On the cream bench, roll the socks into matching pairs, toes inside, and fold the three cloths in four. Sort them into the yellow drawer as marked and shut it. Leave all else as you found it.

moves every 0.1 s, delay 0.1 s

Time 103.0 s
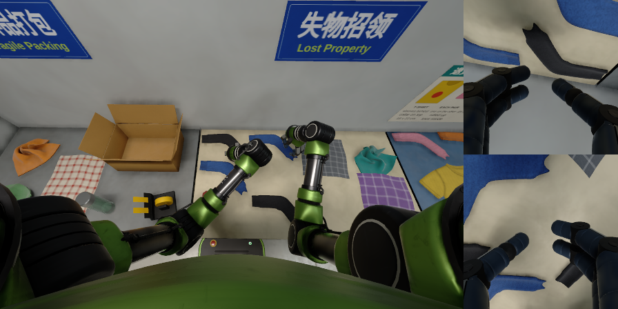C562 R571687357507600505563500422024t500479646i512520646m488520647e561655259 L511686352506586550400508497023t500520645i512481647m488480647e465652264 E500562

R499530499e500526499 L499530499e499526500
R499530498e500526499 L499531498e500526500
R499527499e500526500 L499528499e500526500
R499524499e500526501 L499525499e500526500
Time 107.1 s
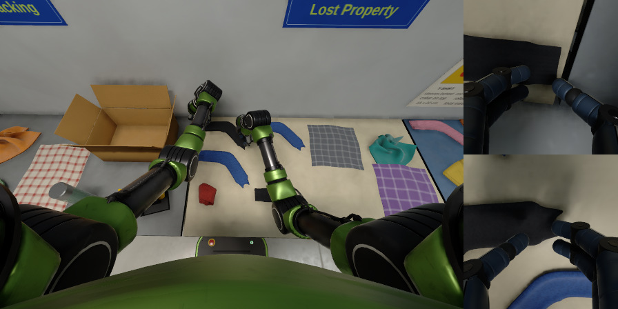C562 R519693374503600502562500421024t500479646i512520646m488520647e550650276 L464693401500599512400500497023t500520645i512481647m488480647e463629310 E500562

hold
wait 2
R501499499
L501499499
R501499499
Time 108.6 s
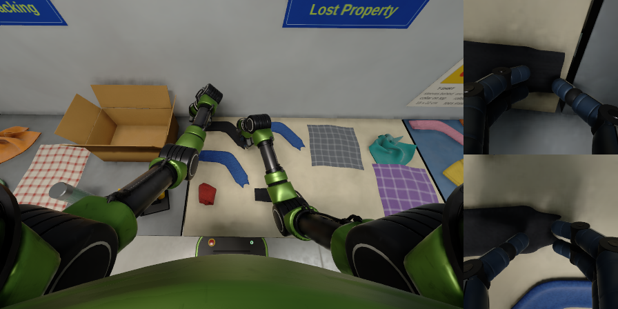C562 R520698373503600502562500421024t500479646i512520646m488520647e551651274 L464698401500599512400500496023t500520645i512481647m488480647e463628311 E500562

hold
hold
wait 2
R500501499 L500500498
R500502499 L500501499
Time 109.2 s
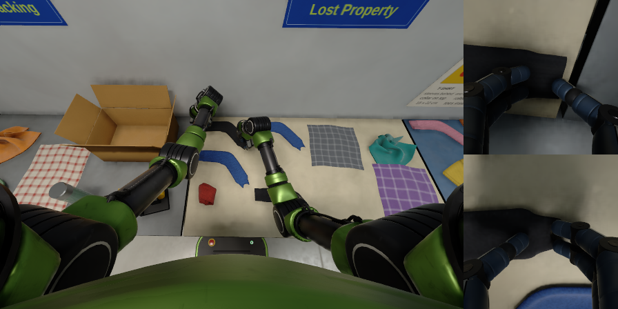C562 R520700373503600502562500421024t500479646i512520646m488520647e551651274 L465700401500599512400500497023t500520645i512481647m488480647e463627312 E500562

R500503499 L500502499
R500502499 L500502499
R500502499 L500502499
R500503499 L500502499i500499500
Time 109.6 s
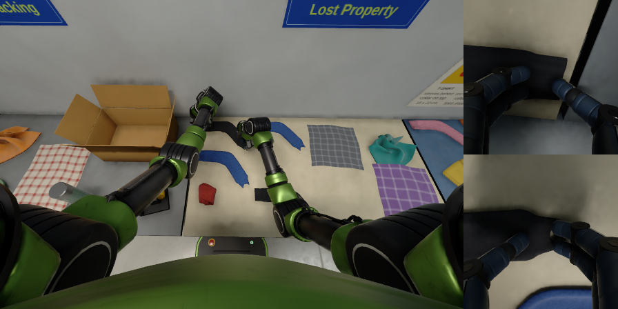C562 R520701373503600502562500421024t500479646i512520646m488520647e551651274 L465701401500599512400500496023t500520645i512481647m488480647e463627312 E500562

hold
hold
Rm500501500 Lt500501500i500498501
hold
hold
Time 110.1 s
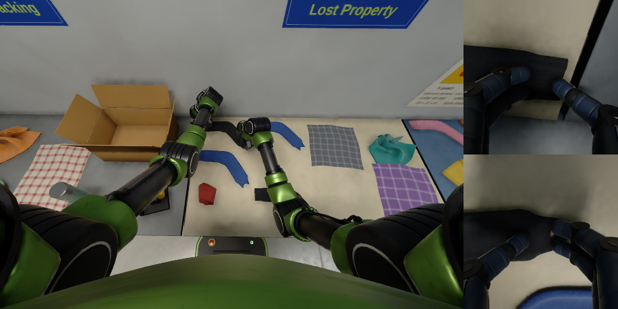C562 R520701373503600503562500421023t500479645i512520646m488520646e551651274 L465701402500599513400500497023t500521645i512481646m488480647e463626313 E500562

R500502499t500505500i500496500m500496500 Lt500496500i500503501m500505500
R499502500 L501501499
R498502501 L502502499i500504501m500505500
R498502501t500504500i500496500m500496500 L503502499t500496500i500504500m500505500
R498502501t500504500i500496500m500496500 L504501499t500496500i500504500m500505500
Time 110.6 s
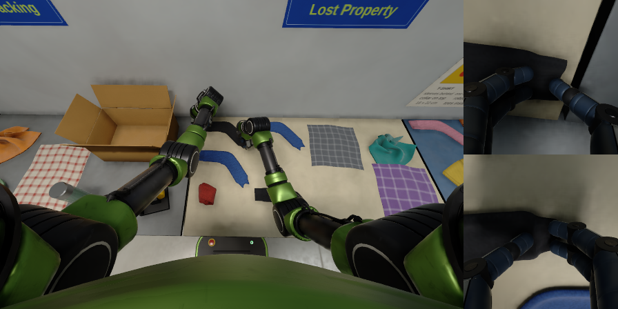C562 R520701374503600503562500421015t500484645i512516646m488516646e551651275 L465701402500599513400500497015t500517645i512485646m488485647e463626313 E500562

R498502502t500504500m500496500 L504501498i500504501m500505500
R498503502t500504500i500496500m500496500 L504501498t500496500m500505500
R498502502t500504500i500496500m500496500 L503502498t500496501i500503501m500505500
R498502501t500503501i500496501 L503502499i500504501m500505500
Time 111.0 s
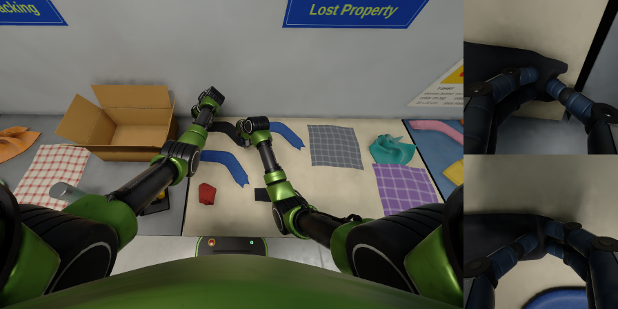C562 R519701375503600503562500421005t500489645i512512646m488511646e550650276 L467701402500599513400500496006t500513645i512490646m488490647e464626313 E500562

Rt500503501i500496501m500496501 Lt500496500m500505500
Rt500503501i500495500 Lt500494500i500504501m500506500
Rt500504500i500494499m500496500 L500502498i500504501m500506500
Rt500505500i500494499m500495500 Lt500495500i500504501
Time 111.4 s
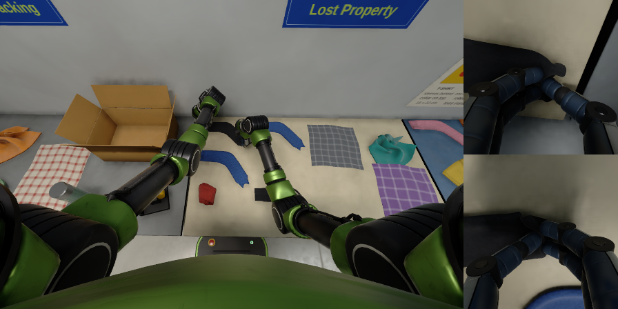C562 R518701375503600503562500421000t500493645i512507647m488508647e550650277 L467701402500599513400500496000t500508646i512494646m488495647e465625314 E500562

Rt500505500i500494500m500495500 Lt500499499i500505500m500505499
Rt500499500m500495500 Lt500493497i500504498m500507497
Rt500502499i500497499m500498499 Lt500489495i500507496m500510495
Rt500507497i500494497m500494498 Lt500485493i500509495m500512494
Rt500512495i500491495m500492496 Li500509496
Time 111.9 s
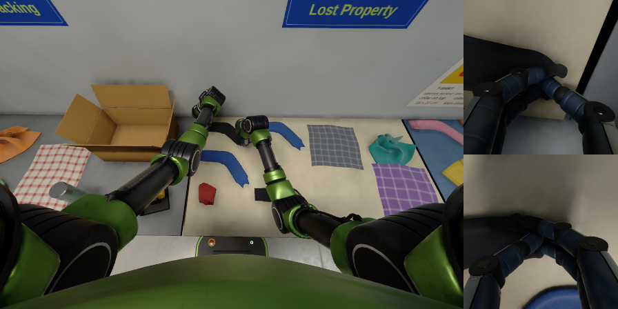C562 R518701375503600503562500421000t500493646i512505648m488505647e550650277 L467701402500599513400500496000t500508646i512496647m488496648e465625314 E500562

Rt500514494i500489495m500490496
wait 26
R500502498 L500500498
R500500498 L501498497
R499496498 L501495497
R498493498 L502492497
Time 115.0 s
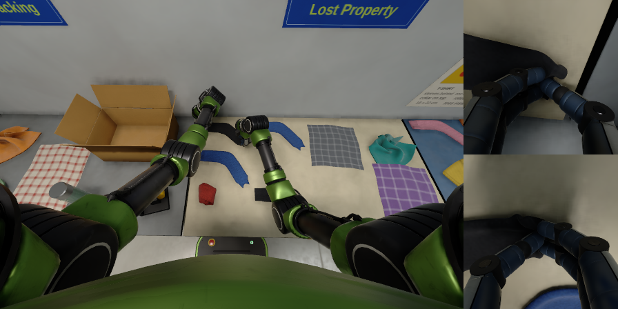C562 R518701375503600503562500421000t500495646i512505648m488505647e550650276 L467700401500599512400500496000t500508646i512496647m488496648e465626313 E500562

R498490498 L502489497
R498488498 L502488496
R498488498 L502488496
R498489498 L501489496
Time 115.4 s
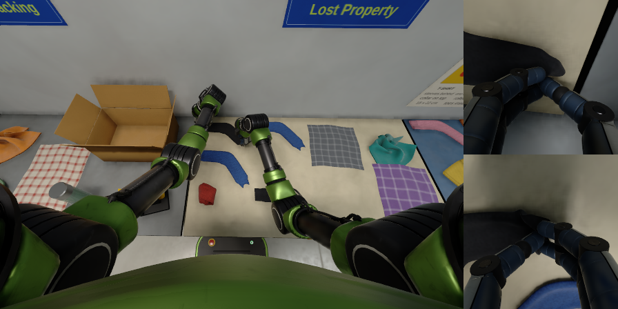C562 R518698374503600502562500421000t500495646i512505648m488505647e550650276 L468697400500599513400500497000t500508646i512496647m488496648e465627311 E500562

R498491498 L501490497
R499493499 L501492498
R499495499
hold
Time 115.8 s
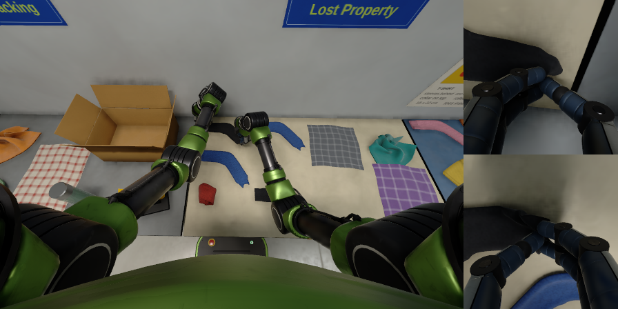C562 R517695374503600502562500421000t500495646i512505648m488505647e550650276 L469694400500599512400500497000t500508646i512496647m488496648e465629310 E500562

hold
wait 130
R500498499 L500498499
R500494499e500493502 L500493499e500491503
R500486499e500485502 L500485499e500483503
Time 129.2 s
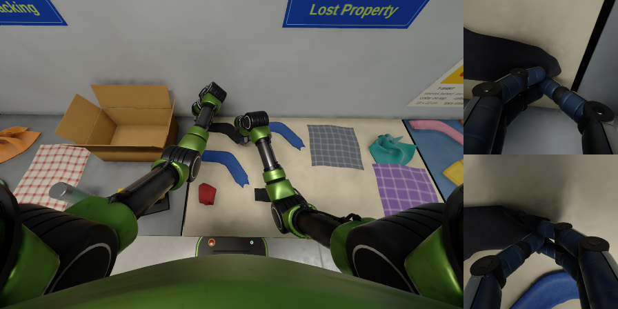C562 R517694374503600502562500421000t500495646i512505648m488505647e550650276 L469694400500599512400500497000t500507646i512496647m488496648e465629310 E500562

R500476499e500477502 L500476499e500475503
R500469499e500474503 L500469499e500473502
R500467499e500473503 L500468498e500473502
R500470499e500473503 L500470498e500473502
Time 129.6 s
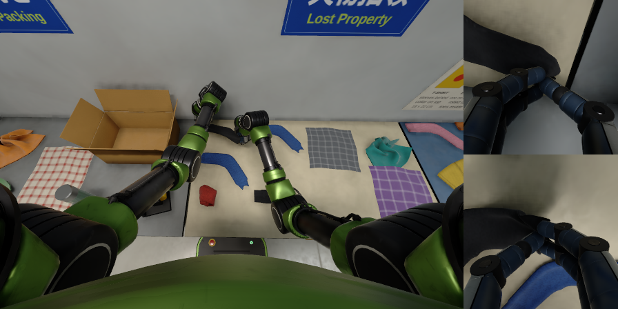C562 R517693374503600502562500421000t500495646i512505648m488505647e550651276 L469693400500599513400500496000t500507646i512496647m488496648e465630310 E500562

R500473499e500473502 L499473499e500472502
R500475499e500473502 L499474499e500471503
R500476499e500473502 L500475499e500471503
R500479499e500474501 L500478499e500471503
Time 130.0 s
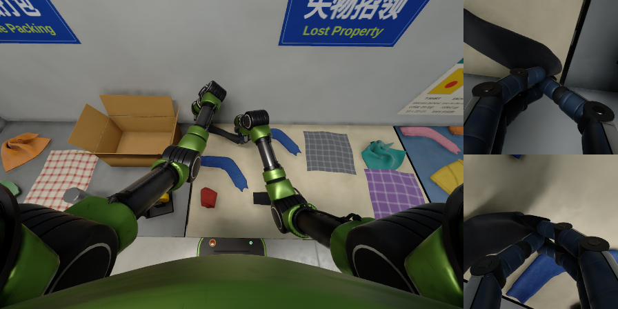C562 R517693374503600502562500421000t500495646i512505648m488505647e550651276 L468692400500599512400500497000t500507646i512496647m488496648e465630310 E500562

R500486499e500481501 L500486498e501478503
hold
hold
R500499499
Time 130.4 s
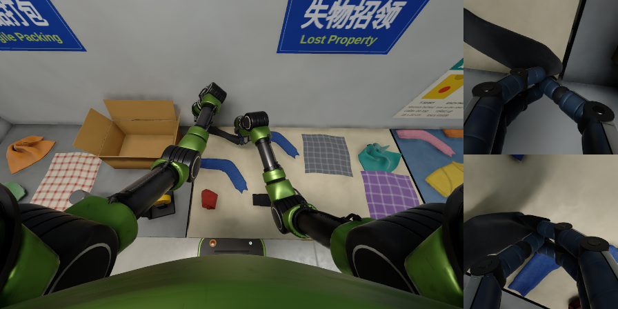C562 R517695374503600502562500421000t500495646i512505648m488505647e550650276 L469694400500599512400500497000t500507646i512496647m488496648e465629310 E500562

hold
L500498499
hold
hold
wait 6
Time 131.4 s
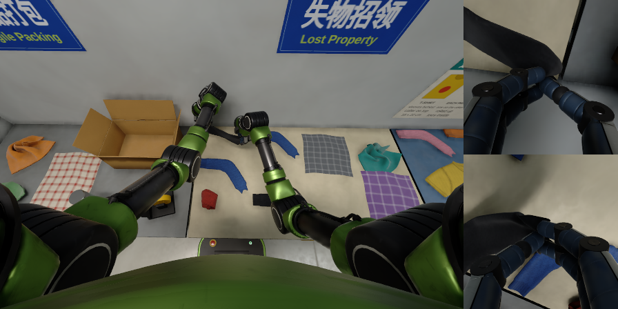C562 R517695374503600502562500421000t500495646i512505648m488505647e550650276 L469694400500599512400500497000t500507646i512496647m488496648e465629310 E500562

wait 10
B498498500
B492494500
B483487500
B474481500
B465475500
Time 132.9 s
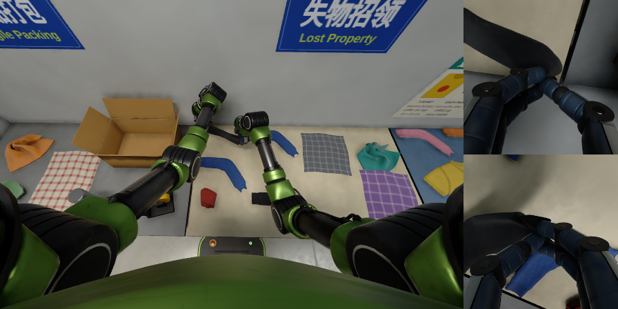C562 R518695373504600502562499421000t500495646i512505648m488505647e551650274 L469695399500599512400500497000t500507646i512496647m488496648e466629308 E500562

B458469500
B453465500
B450463500
B448461500
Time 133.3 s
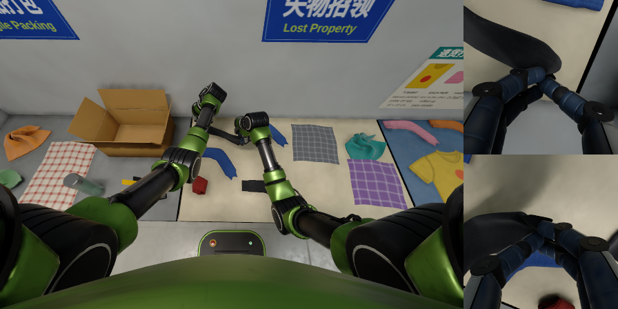C562 R518694374503600502562500421000t500495646i512505648m488505647e550650275 L469694399500599513400500497000t500507646i512496647m488496648e465629309 E500562

B447460500
B448461500
B450464500
B454467500
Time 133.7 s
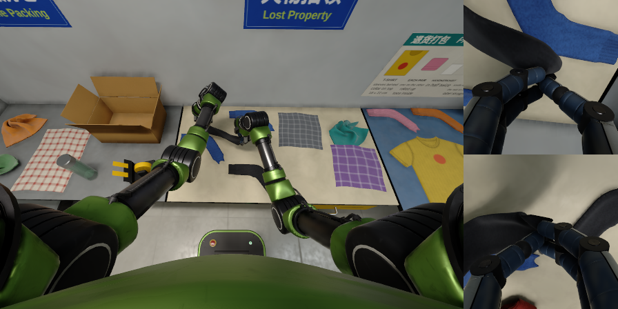C562 R517695374503600502562500421000t500495646i512505648m488505647e549650276 L468694400500599512400500497000t500507646i512496647m488496648e464629310 E500562

B460471500
B468475500
B476481500
B484488500
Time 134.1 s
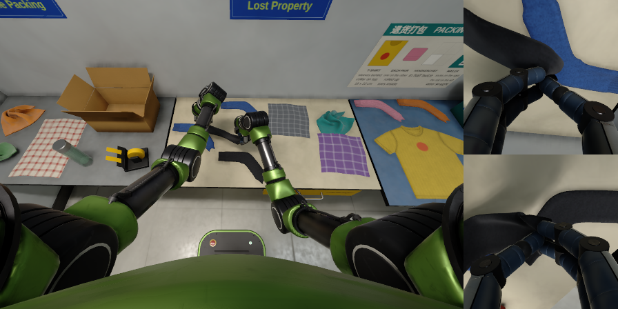C562 R517694375503600503562500421000t500495646i512505648m488505647e549650278 L468694401499599513400500497000t500507646i512496647m488496648e464628312 E500562

hold
hold
hold
hold
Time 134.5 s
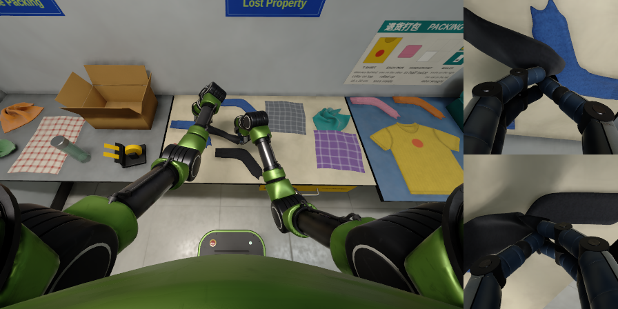C562 R517695375503600503562500421000t500495646i512505648m488505647e549650277 L468694401499599513400500496000t500507646i512496647m488496648e464628311 E500562

hold
hold
hold
hold
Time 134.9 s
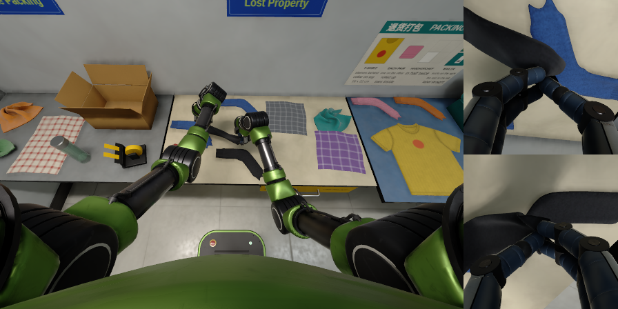C562 R517695374503600502562500421000t500495646i512505648m488505647e550650276 L469694400500599512400500497000t500507646i512496647m488496648e465629310 E500562

hold
hold
hold
hold
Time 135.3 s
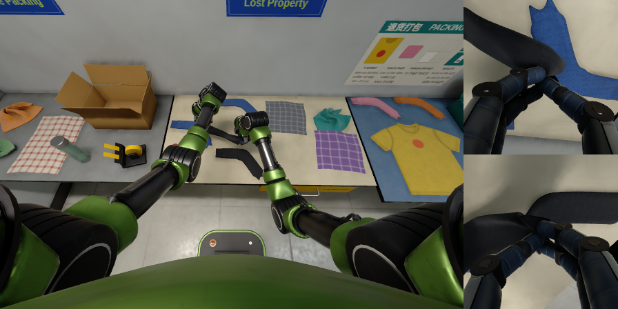C562 R517695374503600502562500421000t500495646i512505648m488505647e550650276 L469694400500599512400500497000t500507646i512496647m488496648e465628310 E500562

hold
hold
hold
hold
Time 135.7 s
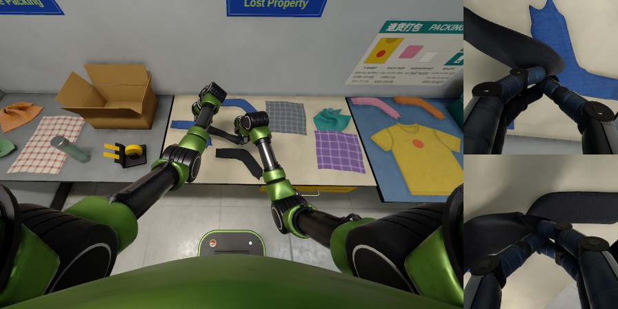C562 R517695374503600502562500421000t500495646i512505648m488505647e550650276 L469694400500599512400500497000t500507646i512496647m488496648e465629310 E500562

hold
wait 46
R503500498 L503500498
R507501496 L507500497
R512502493500501500500 L512501495500501500500
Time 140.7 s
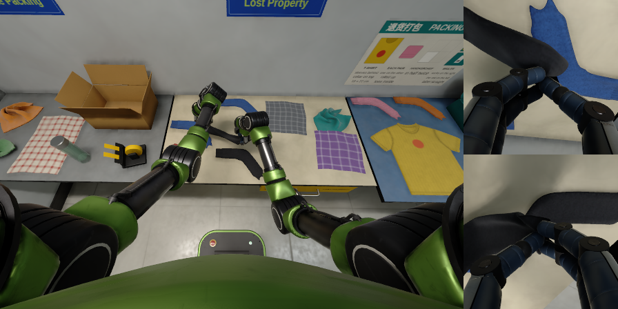C562 R518695374503600502562500421000t500495646i512505648m488505647e550650276 L469694400500599512400500497000t500507646i512496647m488496648e465629310 E500562

R516502492 L516502494
R518503491500501501500 L518503493
R519503491500501501500 L519503493500501500500
R519503490499502501500 L519503494
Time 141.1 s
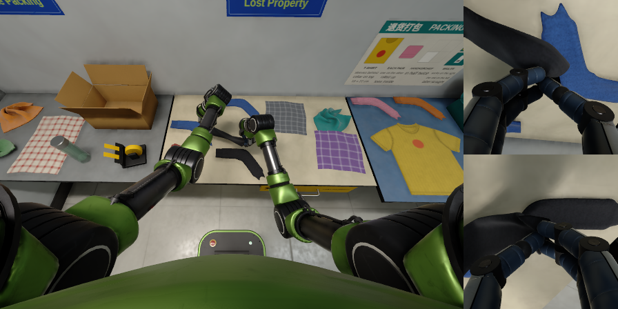C562 R523696371503600502561500421000t500495646i512505648m488505647e552651273 L475695398500599512400500497000t500507646i512496647m488496648e467629309 E500562

R519503490 L519503494500502500500
R518503491 L518504493
R518503491500501500500 L518503493
R519504490 L518503493500501500500
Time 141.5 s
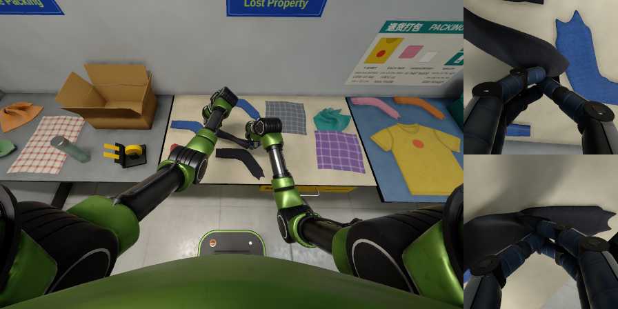C562 R530697368502600501559500420000t500495646i512505648m488505647e554652269 L481697396500599512400500499000t500507646i512496647m488496648e470628309 E500562

R519503490500502500500 L519503493
R519503490 L518503493500501500500
R518503491 L519503493500501499500
R518503491499501501500 L518503494
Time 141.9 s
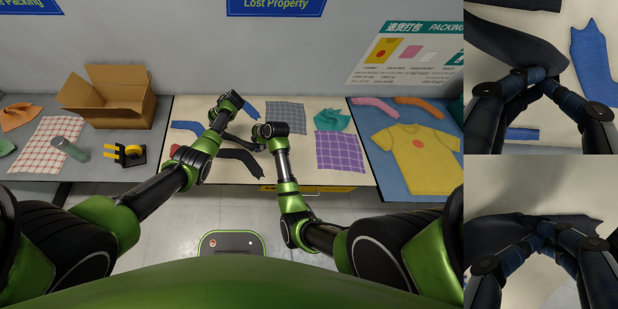C562 R536699365502600501558500418000t500495646i512505648m488505647e556653265 L488698394500599512400500500000t500507646i512496647m488496648e473628308 E500562

R518504491 L518504493500501500500
R519503490499502501500 L518504493500502500500
R518503491 L518503493
R518503491500502500500 L518503493
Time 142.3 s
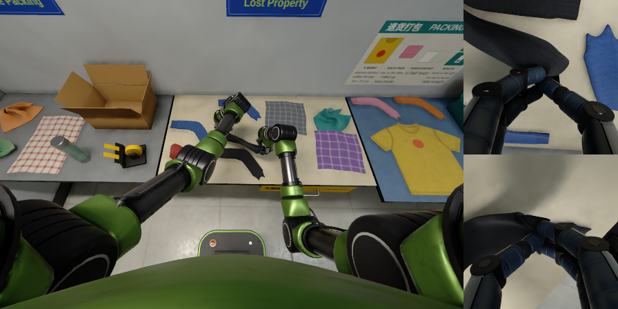C562 R543700362500600500557500418000t500495646i512505648m488505647e557654262 L494700392500599512400500502000t500507646i512496647m488496648e476627308 E500562

R517504490 L518503493500501500500
R516504488500501500500 L515504491
R512505486500501500500 L512505489500501500500
R505507484 L504507485
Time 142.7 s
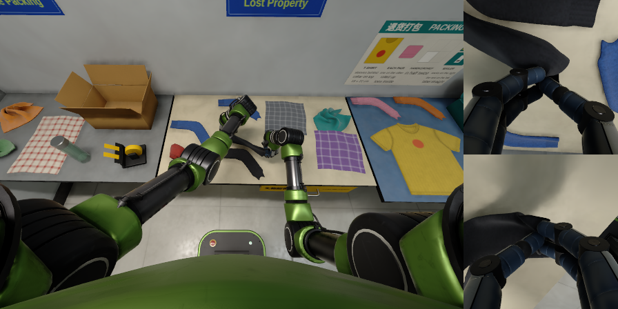C562 R549702359500600500555500417000t500495646i512505648m488505647e558655258 L501701390500599512400500503000t500507646i512496647m488496648e479625308 E500562

R497508483 L497508484
R492509483 L491509483
R490510484 L489510483
R489511484 L489511484
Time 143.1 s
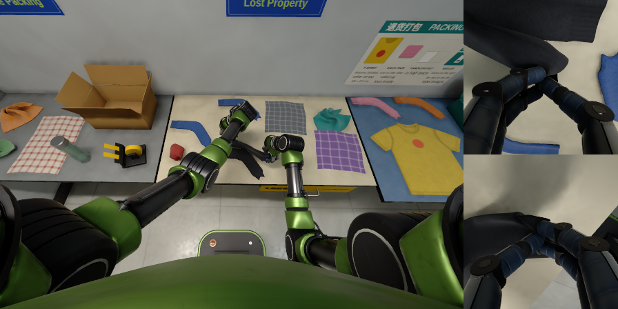C562 R548705353500600500555500417000t500495646i512505648m488505647e558655253 L500705385500599512400500504000t500507646i512496647m488496648e478630303 E500562

R490511485 L490511485
R491512485 L491512486
R491513486 L491513486499500500500
R491514486 L491514486497500500500
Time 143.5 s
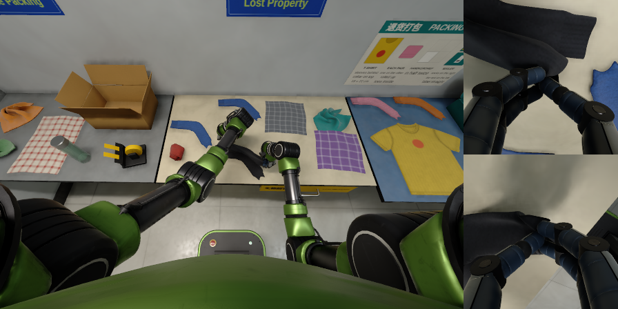C562 R545709349500600500555500417000t500495646i512505648m488505647e558655248 L497709380500599512400500503000t500507646i512496647m488496648e475635298 E500562

R491514487 L491514487496500500500
R492515487 L491515488
R492515488 L492515488498500500500
R493516488 L493516488
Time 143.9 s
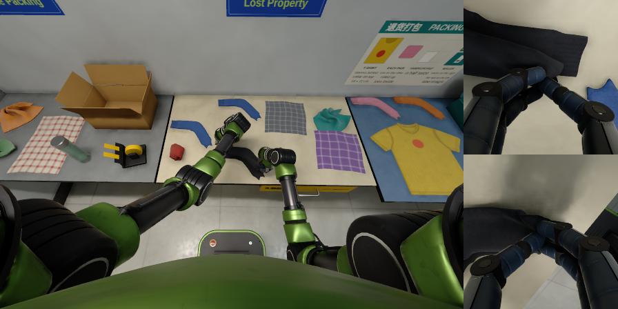C562 R542714344500600500555500417000t500495646i512505648m488505647e558655244 L494714376500600508400500504000t500507646i512496647m488496648e473637296 E500562

R493516489 L494515489499500500500
R495514491 L494514491
R496511493 L495511493
hold
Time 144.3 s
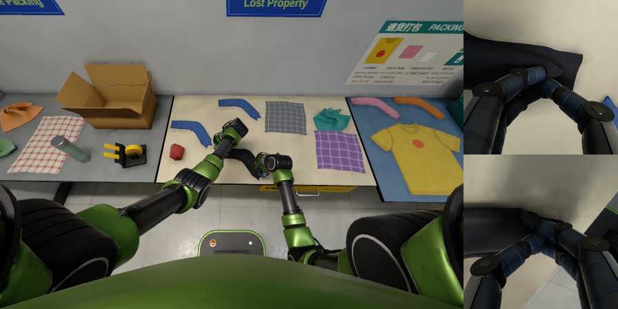C562 R540720341500600500555500417000t500495646i512505648m488505647e559655241 L492720373500600507400500504000t500507646i512496647m488496648e472639294 E500562

hold
hold
L500499499
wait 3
R499499499
hold
hold
R499502499t500509495i500492496m500493496 L500501499t500490495i500507496m500509495
R499504499t500498498i500502498m500504498 L499503499t500501498i500496499m500497498
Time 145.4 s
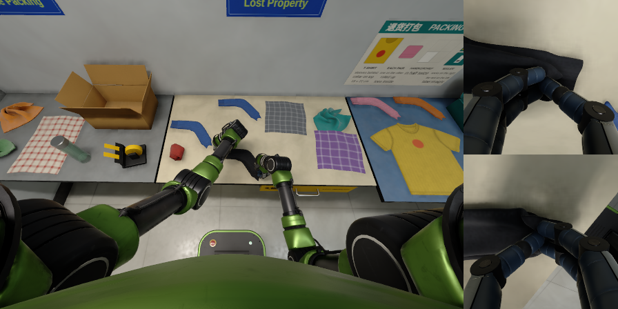C562 R540721340500600500555500417000t500495646i512505648m488505647e559655240 L491721372500600507400500503000t500507646i512496647m488496648e472639294 E500562

R500504498t500485500i500514499m500515499 L498504499t500513500i500484500m500485499
R501503497t500480500i500516499m500517500 L496503499t500518500i500481500m500481499
R502502495t500481501i500518500m500517501 L496502499t500517501i500483501m500482500
R502500495t500490500i500510500m500509500 L495501499t500509500i500491500m500490500
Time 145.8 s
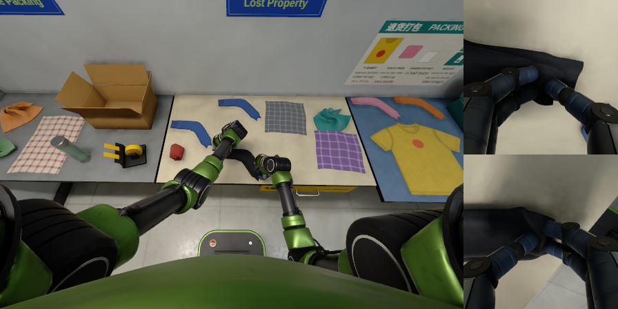C562 R540722340500600500555500417013t500484645i512514646m488515646e559655240 L491722372500600507400500503013t500516645i512485646m488486647e471639294 E500562

R502499495t500497500 L495500499
R502499496 L495499499
R502500496m500501500 L495499499
R502500496 L495499499
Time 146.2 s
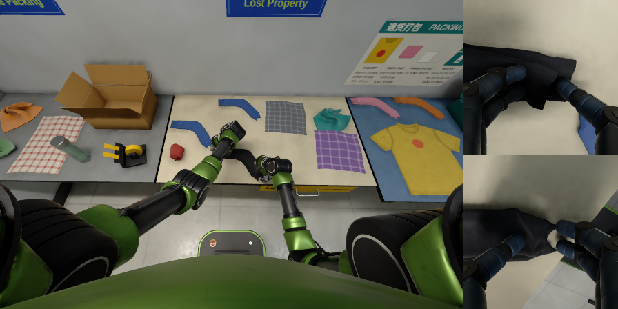C562 R541723339500600500555500417032t500475645i512524646m488523646e559655239 L489723372500600507400500504032t500525645i512476646m488476647e471640294 E500562

R502499496 L495499499
R502499496 L496499499
L497499499
R500499497 L498499499
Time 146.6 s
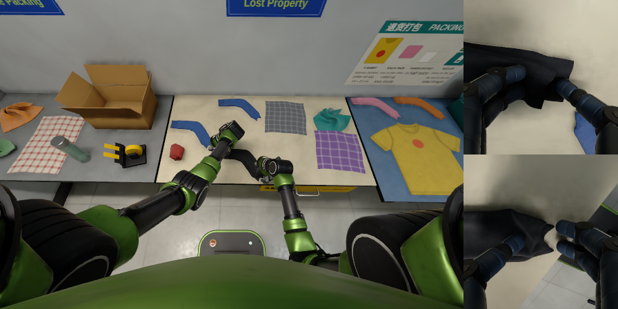C562 R542722338500600500555500417032t500475645i512524646m488524646e559655237 L488722372500600507400500504032t500525645i512476646m488476647e470640293 E500562

R499496498 L499496499
R499492499 L499492499
R500487500 L499487499
R500484499 L500484499
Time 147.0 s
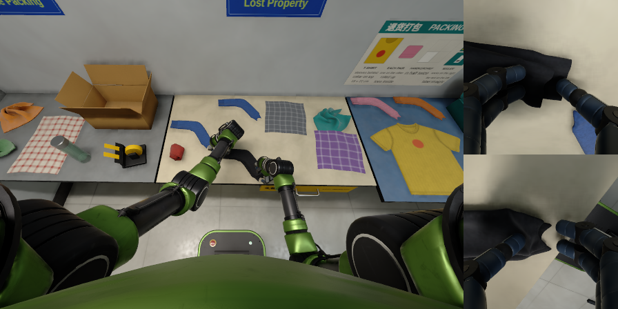C562 R542722337500600500555500417032t500475645i512524646m488524646e559655237 L488721372500600507400500503032t500525645i512476646m488476647e470640293 E500562

R500484499 L500484499
R499485499 L500485499
R499490499 L499490499
hold
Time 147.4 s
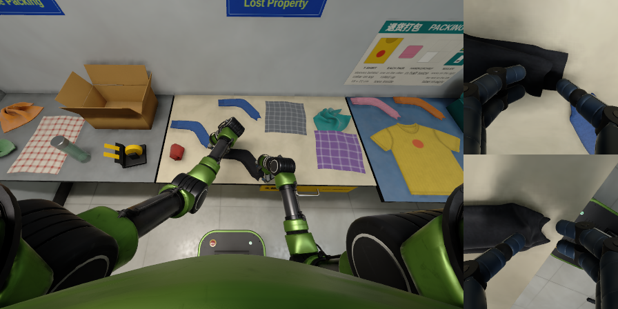C562 R542716337500600500555500416032t500475645i512524646m488524646e559655236 L488716372500600507400500504032t500525645i512476646m488476647e469642291 E500562

hold
hold
R500499499 L500499499
R501499499 L501499499 B500501500
R503499499 L503499499 B500502500
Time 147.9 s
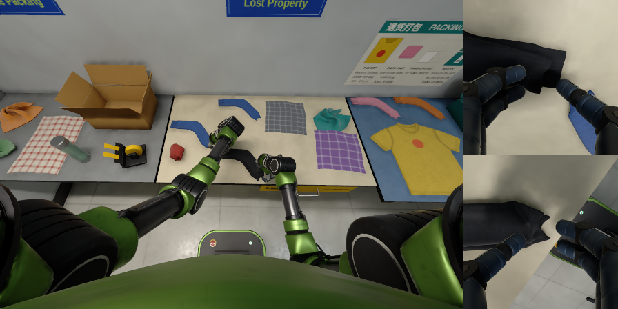C562 R542715337500600500555500417032t500475645i512524646m488524646e559655236 L487715372500600507400500503032t500525645i512476646m488476647e469642291 E500562

R504500499 L504499499 B500504500
R506500499 L506499498 B501506500
R507499498 L507499498 B501508500
R509499498 L509500498 B501509500
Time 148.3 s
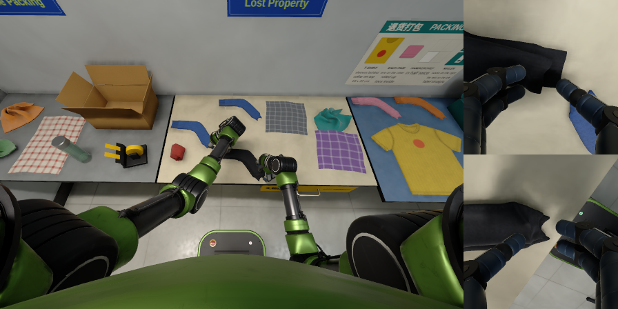C562 R543715337500600500555500417032t500475645i512524646m488524646e558655236 L489715372500600507400500504032t500525645i512476646m488476647e469641291 E500562

R511499498 L511500498 B501510500
R513499498 L514499498 B501511500
R515499498 L515499498 B501513500
R516499497 L516499498 B501514500
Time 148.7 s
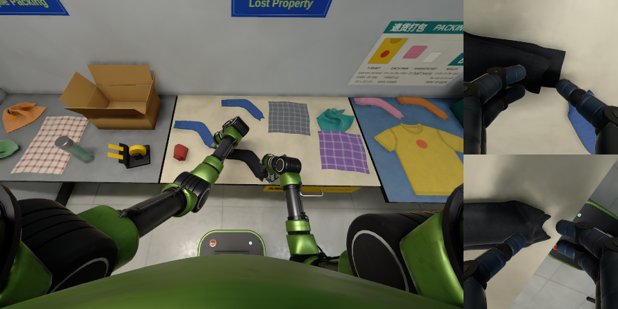C562 R547715337500600500555500417032t500475645i512524646m488524646e558655235 L493715371500600507400500504032t500525645i512476646m488476647e471640292 E500562

R517500497500500500500 L516499497 B501515500
R517500497 L517499497 B502515500
R518499497 L518499497 B502516500
R519499498 L519500497 B502516500
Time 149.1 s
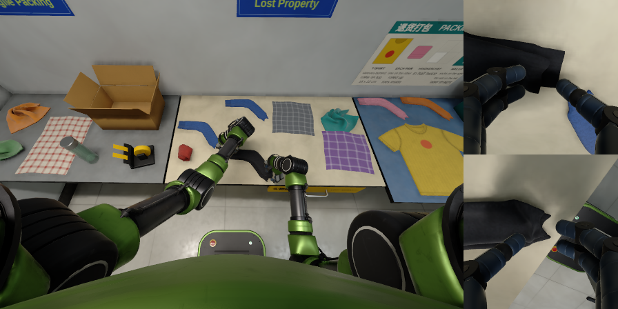C562 R553715336500600500555500417032t500475645i512524646m488524646e557655235 L499715371500600507400500503032t500525645i512476646m488476647e475638294 E500562

R520499498 L520499498 B501517500
R520499497 L519499497 B501517500
R519499497 L519499497 B501516500
R518499497 L519499497 B502515500
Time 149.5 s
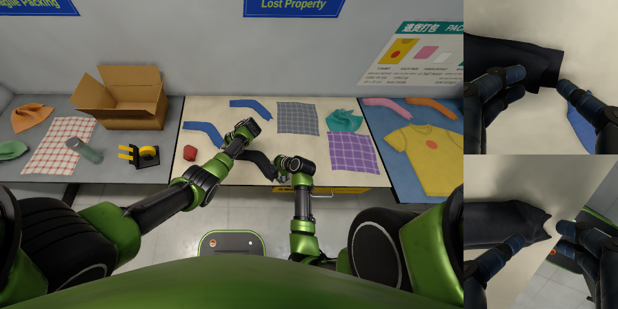C562 R560715335500600500555500417032t500475645i512524646m488524646e556655235 L506715370500600507400500503032t500525645i512476646m488476647e479635295 E500562

R518500498 L518499497 B502515500
R518500498 L518499498 B502515500
R516500498 L516499497 B501514500
R515499497 L515499498 B501513500
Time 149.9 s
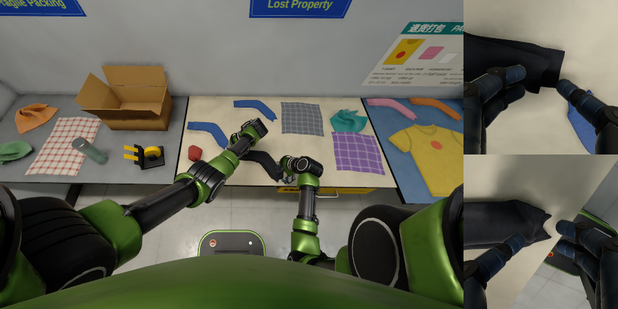C562 R567715335500600500555500417032t500475645i512524646m488524646e555655236 L513715369500600507400500504032t500525645i512476646m488476647e483632298 E500562

R513499497 L513499497 B501511500
R512499498 L512498498 B501510500
R511499499 L511499498 B501509500
R509499498 L509499498 B501507500
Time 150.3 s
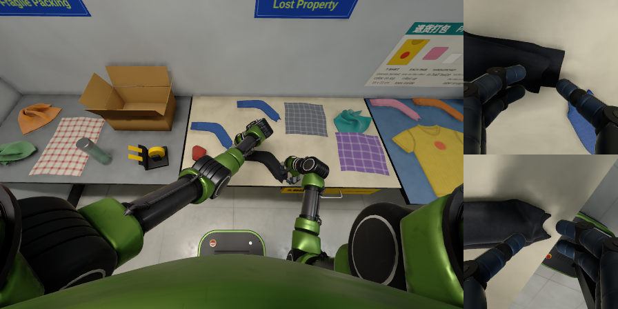C562 R572715334500600500555500417032t500475645i512524646m488524646e555655237 L518715369500600507400500504032t500525645i512476646m488476647e488628300 E500562

R507499498 L506499498 B500505500
R505499498 L504499498 B500504500
R503499499 L503498498
R501499499
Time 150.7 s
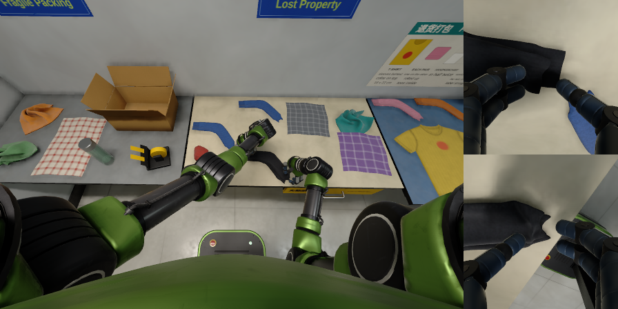C562 R575715334500600500555500417032t500475645i512524646m488524646e555655238 L521715369500600507400500503032t500525645i512476646m488476647e490626301 E500562

hold
hold
hold
hold
